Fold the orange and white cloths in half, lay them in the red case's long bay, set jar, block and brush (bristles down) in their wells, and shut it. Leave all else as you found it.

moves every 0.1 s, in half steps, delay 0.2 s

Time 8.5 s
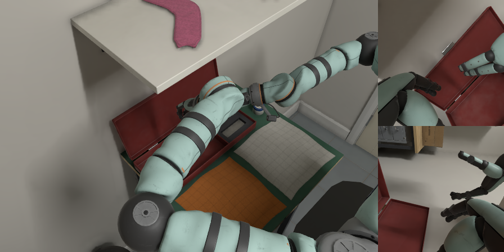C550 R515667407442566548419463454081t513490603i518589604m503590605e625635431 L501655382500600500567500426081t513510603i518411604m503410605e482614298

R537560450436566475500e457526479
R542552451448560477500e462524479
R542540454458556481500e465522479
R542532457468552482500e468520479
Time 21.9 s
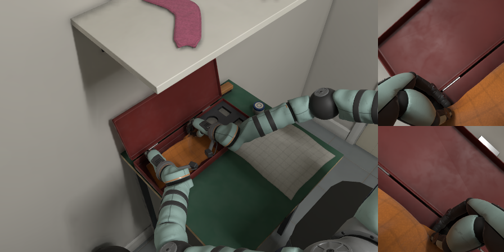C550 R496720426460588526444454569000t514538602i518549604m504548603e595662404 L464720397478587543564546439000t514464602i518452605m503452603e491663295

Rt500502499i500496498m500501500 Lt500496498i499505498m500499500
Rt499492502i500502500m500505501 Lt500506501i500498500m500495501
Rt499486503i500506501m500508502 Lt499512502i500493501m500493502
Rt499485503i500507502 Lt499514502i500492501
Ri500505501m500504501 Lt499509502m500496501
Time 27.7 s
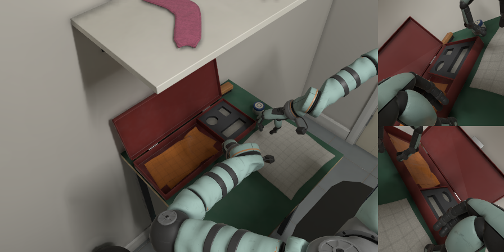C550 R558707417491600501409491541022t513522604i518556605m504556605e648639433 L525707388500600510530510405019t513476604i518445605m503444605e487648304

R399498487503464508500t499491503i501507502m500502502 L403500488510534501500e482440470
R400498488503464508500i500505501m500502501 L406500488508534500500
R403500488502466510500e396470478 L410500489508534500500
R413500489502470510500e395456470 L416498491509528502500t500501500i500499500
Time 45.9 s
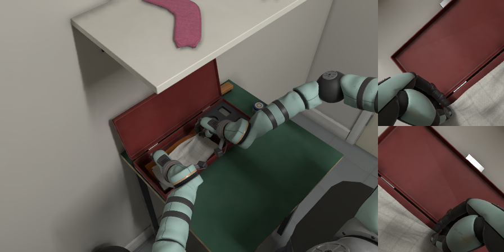C550 R504709416466592521441462571000t514538601i517550604m503550604e599655413 L472709387482591536566539435000t514462602i517451604m503452603e489662284

R481530526505500507500 L483530528507500504500
R487522523503500506500 L488522522506500503500
R495512514 L495510512
L502500504
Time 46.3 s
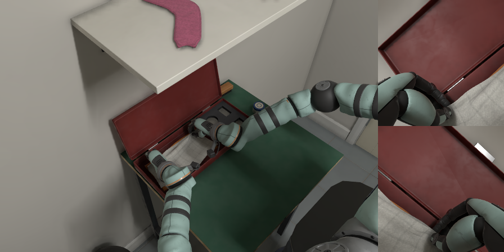C550 R497717423461589525444455570000t514538601i517550604m503550604e594658407 L465717394478588542565545438000t514462602i517451604m503452603e493668290

hold
R504496498
hold
hold
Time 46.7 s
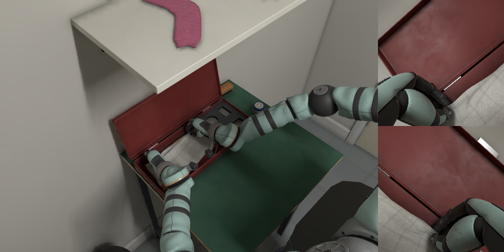C550 R496720425459588526445454569000t514538601i517550604m503550604e593659405 L464720396478587543564547439000t514462602i517451604m503452603e495669292

R504498501
L503496503
hold
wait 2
Rt501505498i500493498m501499500 Lt500494498i500508498m500501500
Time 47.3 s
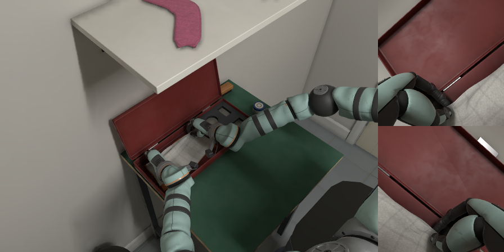C550 R496720426459588526444454569000t514538601i517550604m503550604e594659405 L464720397478587543565547439000t514462602i518451605m503452604e495669293

Rt500497501i501498500m500501501 Lt500502500i500502499m500498501
Rt499489502i501503500m500505501 Lt499511502i500496500m500494501
Rt499486503i501506501m500505501 Lt499514502i500493500m500493501
Rt499487502i500506501 Lt499513502i500493501
Rt500493501 Lt500507501
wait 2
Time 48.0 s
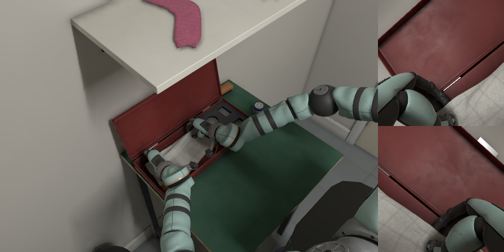C550 R496720426459588526445454569017t513526604i518555605m503555605e594659405 L464720397478587543565547439017t513474604i518445605m503445605e495669293

hold
hold
R508478494498500496500 L508478494496500499500e486480498
R515460487494500492500t500498501 L515460487493500496500
R520450481494500489500t500499500 L520450481488502495500
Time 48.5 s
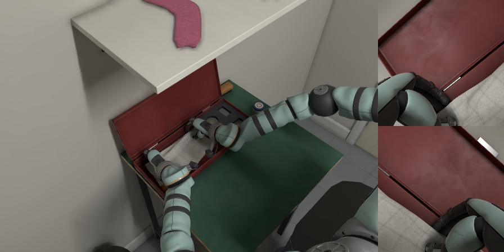C550 R496719425460588526444454569019t513524604i518556605m504555605e594659405 L464719396478588543565546439020t513477604i518444605m503444605e495669293

R523450478494496486500e511464532 L523448478484506494500
R519464482495482487500t500501500e514462532 L520464481487518496500
R514480488500468492500e518466530 L513482485492532500500
R512490489502460491500e520466529 L511490488492540503500
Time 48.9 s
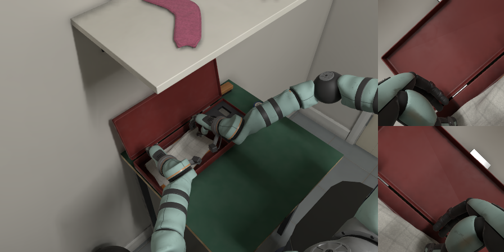C550 R500710421467592521438462569021t513522604i518556605m504555605e597653412 L468710392482592535564538433020t513477604i518444605m503444605e489661289

R514492491502458491500e517464526 L511492488492542503500
R514492491501458493500 L511492488492542500500
R512492489501458493500 L512492487490542502500
R514494488500458492500 L512494487492542503500
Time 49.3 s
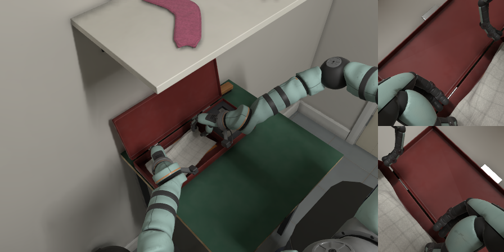C550 R502708419468594514421465550020t513523605i518556605m504555605e601646418 L470709390489593534543535417020t513477604i518444605m503444605e484651285

R514496488500458492500 L512496487493542502500
R514496488502458491500 L512496487493542502500
R514494488502458491500 L511494485492542503500
R514494488501460493500 L512494487492542503500
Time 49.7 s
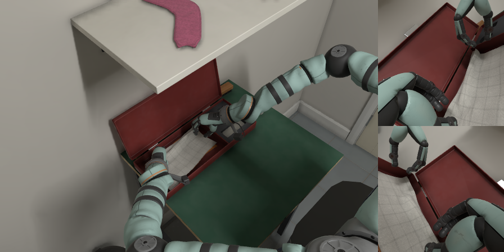C550 R505708415471596504406471518020t513523605i518556605m504555605e603638422 L473708387499595530510530405020t513477604i518444605m503444605e481636288

R514494488501462493500 L512494487492538503500
R511496491501470493500 L511496488493530502500
R508496491500478494500 L510496492494522500500
hold
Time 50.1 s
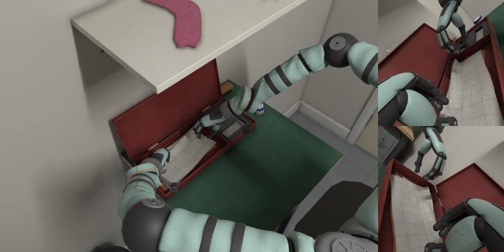C550 R507708413476597498403476492020t513523605i518556605m504555605e599628421 L475708384504597525484525405020t513477604i518444605m503444605e482622299

L504498498
R503496500500500500500
hold
hold
hold
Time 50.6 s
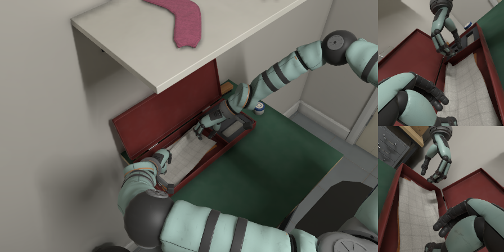C550 R508708412478598496404478482020t513523605i518556605m504555605e597624419 L476708383506597522475523406020t513477604i518444605m503444605e483620302

R501498501500510503500t500505500i500495500m500495500 L498502496500490500500
R500500506499520507500 L494508495500478500500
R502502510498530509500t500505500i500494500m500495500 L491514495501468501500
R502502513498536511500t500505499i500496499m500499500 L488518495503460500500
R501502514498540511500t501515495i500490496m500495498e536568511 L487520494503456500500
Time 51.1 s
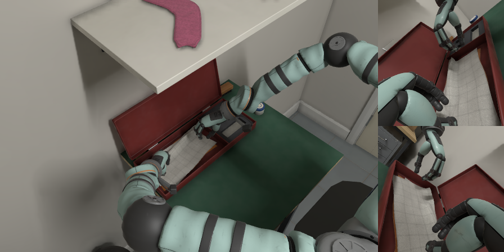C550 R507708413475597498403475492012t513527605i518552606m504551605e599627421 L474710382504597523485523404020t513477604i518444605m503444605e482622300

R499502516498542511500t500502499i500498499m500499499e527566500 L485520492501456501500
R498502514498542514500t501508497i500494498m500496499e522568493 L488516492500462500500e505570462
R499502516498542514500t502513494i499491496m500496498 L493512493503472500500e508552480
R499504516499542513500t502515493i499490496m500495498 L496516496501482501500e508542488
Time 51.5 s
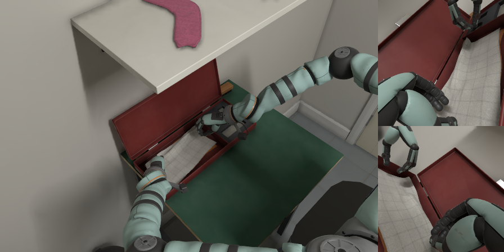C550 R507709416469595504407469518000t513536602i518545603m504548604e607641423 L471714381497597524513524404020t513477604i518444605m503444605e481636288

R499502516499540513500t499493503i500504502m500502502 L497518497501490501500e507532498
R498504514499540513500 L498522496e507526501
R498504511499540513500i500504502 L500518497500496500500
R495508512499534510500 L503510497
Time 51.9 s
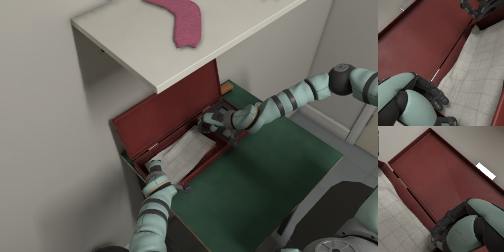C550 R506710421462591514423460550000t512536602i517546604m504546604e609654420 L469719380493597524528525407020t513477604i518444605m503444605e482645284

R492512515500526508500i500501500m500501500
R490514517502520507500 L504500498
R490516517503516506500 L506500497
R489516515 L507500495
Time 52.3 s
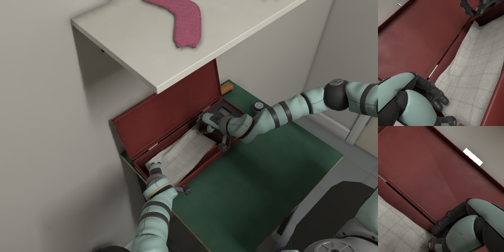C550 R504712424460589523440456566006t512530605i518549606m504548605e607662413 L469721380493597523530524408019t513476604i518444605m503444605e483647284

R489512512501502501500 L507498495t501503501
R489510512 L508498494
R489510512 L508498494t501505501
R492506512 L508498494t501505501
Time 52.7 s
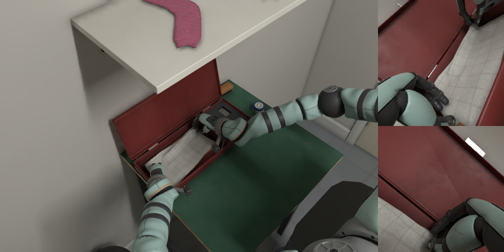C550 R501716428460588526445454569006t512530605i518549605m504549605e603665409 L470721379493597523530524408018t512474604i518444605m503444605e483648283

R496502510t501498500i500502500m500502500
R502488507t501493500i500507500m500507500 L508500497t501505501
R510472501500498497500e505484518 L510500495t501506501
R518458498498494487500t500495500e512468535 L510498492t501506502
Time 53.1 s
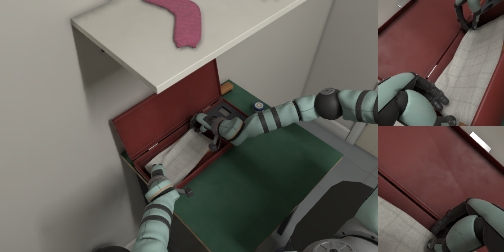C550 R499718430460588526444454569008t513529605i518550605m504550605e600665407 L470721378493597523530524408018t513475604i518444605m503444605e483648282

R522452496496488480500 L508498494t501507502
R521456495496488478500 L508500494
R517464496498490482500 L508500494t501507501
R510478498498494490500 L508500494
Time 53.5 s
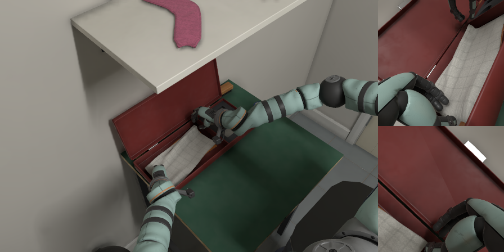C550 R502710430467592523436461566020t513524605i518556605m504555605e603659413 L472721377493597523530524408019t513476605i518444605m503444605e483648281

R506490500 L507500493t501507501
L507500493t501507501
hold
L508500494
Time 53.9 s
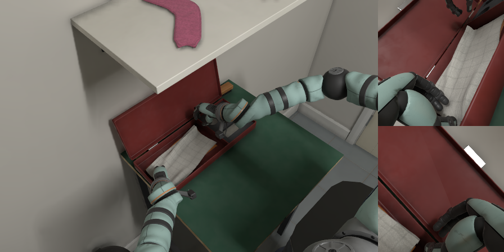C550 R504707429473594521431466564020t513523605i518556605m504556605e604654417 L472721376493597523530524408019t513476605i518444605m503444605e483649279

L508500494t501507501
hold
hold
R514492505497500497500t500498500i500502500m500502500 L503488500
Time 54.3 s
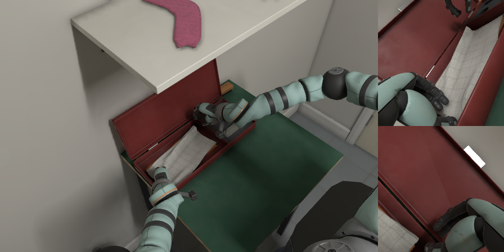C550 R504706429473594521431466564020t513523605i518556605m504556605e604654417 L473721375493597523530524408020t513477605i518444605m503444605e483649278

R530486514494502492500t500492500i500508500m500508500 L504472501
R555476528491504489500t500487500i500513500m500513500 L504454504t500503500
R578466539491504489500t500483500i500516500m500517500e559464545 L502442504t499497499
R594460545491504489500i500512500e573454547 L499434507500498500500t499495499
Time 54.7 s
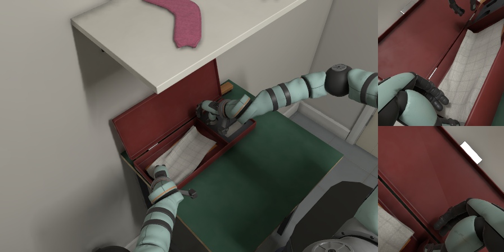C550 R507705431476595519431469565024t513521605i518558605m503558605e606653419 L473718376493597523530524408025t514482606i518444605m503444605e483647278

R600458548489504488500e578454542 L495428509496492499500t499495499
R600460548488504486500e578452536 L491426510491482495500
R597462548488504486500 L486428512488474492500
R593462546489504488500t500499500 L482426514485470492500
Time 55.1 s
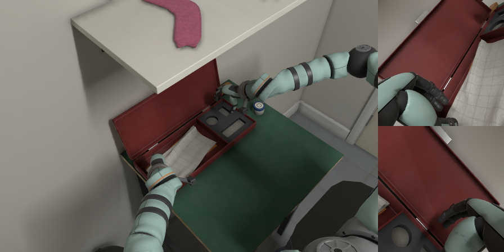C550 R529697441485598512431481570057t513505605i518574605m503574605e622644429 L472703377493598521534522409021t513478605i518444605m503444605e480637278

R591460545489504488500 L481424512484470491500
R588462542491502486500 L482426511484470491500e503444538
R580466537492502488500 L485430511485472492500
R561474528494504492500 L489442509488478495500
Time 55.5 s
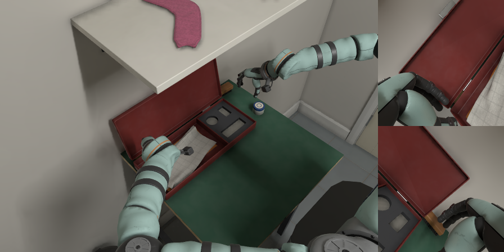C550 R549689451494600504431493572058t513504605i518574605m503575605e640634433 L468687380497600509555509417021t513477604i518444605m503444605e480625284

R541482518496502496500 L492458506491484495500
R519488509497500497500 L494476503
R506494503
hold
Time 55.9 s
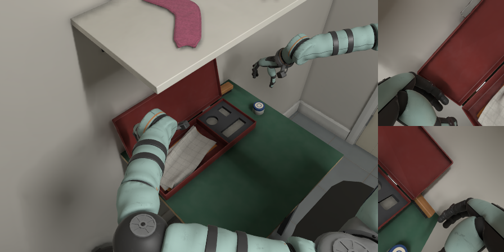C550 R561685457499600500432499573058t513504605i518574605m503575605e650627434 L465677382500600501567500426021t513477604i518444605m503444605e481616290

hold
hold
hold
L500498497500498500500
R501496496
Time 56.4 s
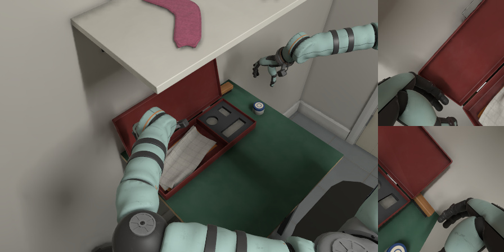C550 R561684457500600500432500573058t513504605i518574605m503575605e651627434 L465676382500600501567500426021t513477604i518444605m503444605e481616291

L501498496
hold
hold
hold
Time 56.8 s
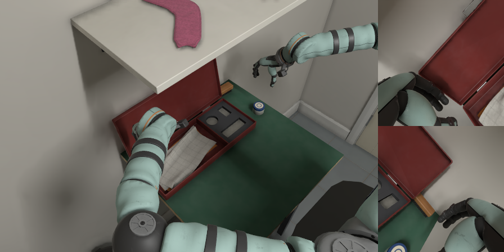C550 R561684457500600500432500573058t513504605i518574605m503575605e651627434 L465677381500600500568500427021t513477604i518444605m503444605e481616291

R501502499 L501502499
R500516500e494528503 L500516500e494534503
R500532500e496554507 L500532500e490564502
R499548499499500499500e498570509 L501548499499500499500e487578499
R500552500e498570509 L500554500e489578501
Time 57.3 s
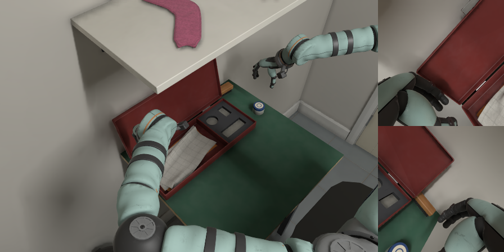C550 R561687457500600500432500573058t513504605i518574605m503575605e650629434 L465680381500600500568500427021t513477604i518444605m503444605e480618291

R501548499e499564507 L499548499e489570501
R503538497e498556509 L503536497e489558501
R503536497e498556509 L504536496e489558501
R503536497e498554509 L503536497e489560503
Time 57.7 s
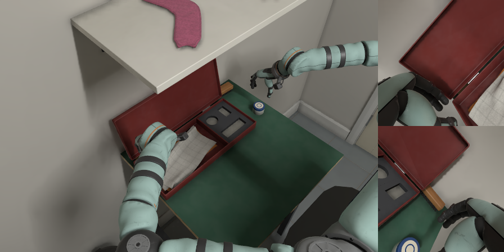C550 R560699457501600499432501573058t513504605i518574605m503575605e651644435 L465692382501600500568499427021t513477604i518444605m503444605e478635290

R501534499e498552509 L501534499e489558503
R501530499e498550509 L501530499e489556503
R501518499e499546510 L501518499e489552501
R503502497501500501500e499532507 L503502497501500501500e492536500
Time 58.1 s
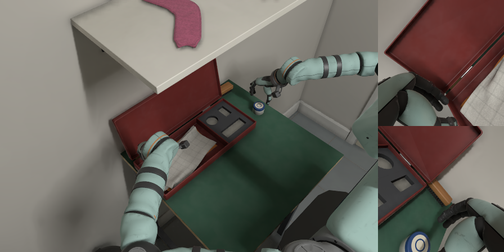C550 R561708457501600499432501573058t513504605i518574605m503575605e651655437 L465700382501600500568499427021t513477604i518444605m503444605e475647290

R503494497 L503494497e497518503
hold
hold
hold
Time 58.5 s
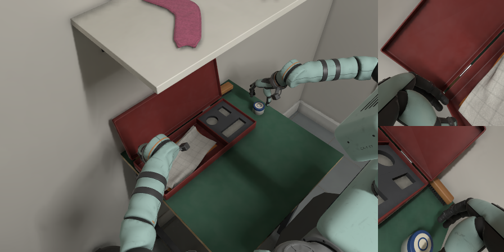C550 R561709457500600500432500574058t513504605i518574605m503575605e652662439 L465701382500600501568500427021t513477604i518444605m503444605e473655289

R500514500
R500528500
R500534500
R501534499t500502500i500498500m500497500
